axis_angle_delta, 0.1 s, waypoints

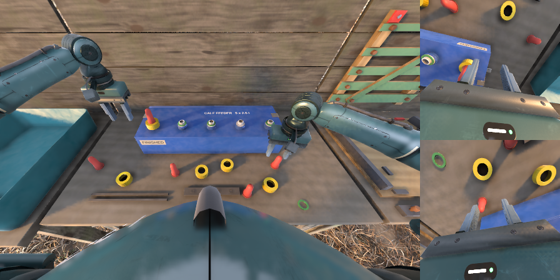R 419 -250 133, 0 1 -100, 19 98 1, 51. L 508 317 238, 1 1 -100, 0 100 1, 49. Base. Head 0 48. Camera 108 0 554, 67 0 -74, 0 -100 0

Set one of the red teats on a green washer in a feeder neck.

right position: -3.3 -2.3 -1.2; rotation: -0.07 0.11 -0.99 4.0
left position: -1.7 4.9 -1.0; rotation: -0.56 0.83 -0.03 0.5; gripper: 4.8
base: -0.1 0.0 0.0
head: 0.0 -0.1
